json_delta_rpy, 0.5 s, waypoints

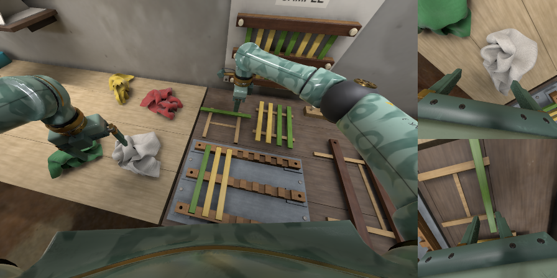R 608 -140 76, 1 1 -100, 97 -23 0, 35. L 376 323 128, 0 0 -100, 39 -92 0, 110. Base. Camera 152 -2 519, 54 -2 -84, -3 -100 0

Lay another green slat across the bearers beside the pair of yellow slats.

{"right": {"position": {"x": 4.9, "y": -0.4, "z": -53.3}, "rotation": {"roll": -0.2, "pitch": -0.4, "yaw": -1.4}}, "left": {"position": {"x": -0.1, "y": -0.1, "z": 0.0}}}
